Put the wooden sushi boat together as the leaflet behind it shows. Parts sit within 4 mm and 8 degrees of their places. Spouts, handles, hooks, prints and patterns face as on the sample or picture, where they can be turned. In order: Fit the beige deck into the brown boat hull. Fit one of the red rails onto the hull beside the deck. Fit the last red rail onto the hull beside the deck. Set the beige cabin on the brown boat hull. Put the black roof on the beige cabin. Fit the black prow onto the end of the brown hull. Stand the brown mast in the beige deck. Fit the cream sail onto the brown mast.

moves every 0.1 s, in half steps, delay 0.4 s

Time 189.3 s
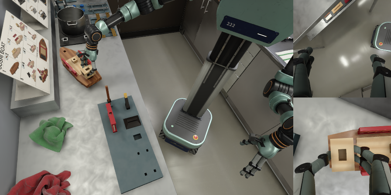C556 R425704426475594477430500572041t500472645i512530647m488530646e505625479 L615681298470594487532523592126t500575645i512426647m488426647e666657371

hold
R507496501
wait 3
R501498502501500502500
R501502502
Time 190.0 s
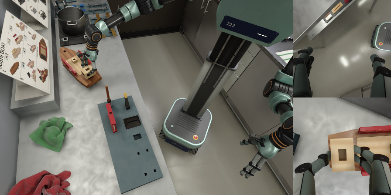C556 R425705426475594477430499572041t500472645i512530647m488530646e505625479 L615681298470594487532523592126t500575645i512426647m488426647e666657371

R503504501
R503504501
R503506501
R503508501
R503510501
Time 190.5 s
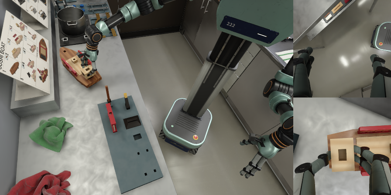C556 R425705426475594477430499572041t500472645i512530647m488530646e505626479 L615681298470594487532523592126t500575645i512426647m488426647e666657371

R503514501
R503518501
R503522501
R501522502
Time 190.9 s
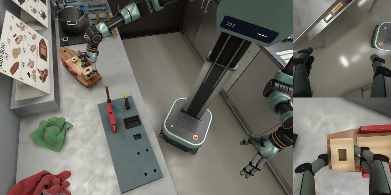C556 R425707426475594477430499572041t500472645i512530647m488530646e505627478 L615681298470594487532523592126t500575645i512426647m488426647e666657371

R499522503
R501516502
R501514502
R501506502
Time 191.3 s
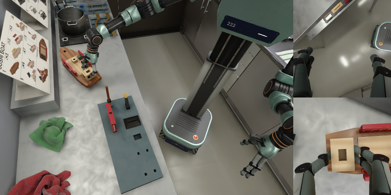C556 R425709426474594477430499572041t500472645i512530647m488530646e506629476 L615681298470594487532523592126t500575645i512426647m488426647e666657371

R503498503
R503496503
hold
hold
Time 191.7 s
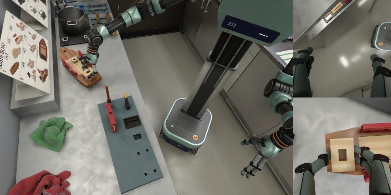C556 R425710426474594477430498572041t500472645i512530646m488530646e506630474 L616681298469594487532523592126t500575645i512426647m488426647e665657371

hold
Rt500522493i500481495m500481495
R503496501t500508498i500493499m500493499
R503494501t500499500i500501500m500501500
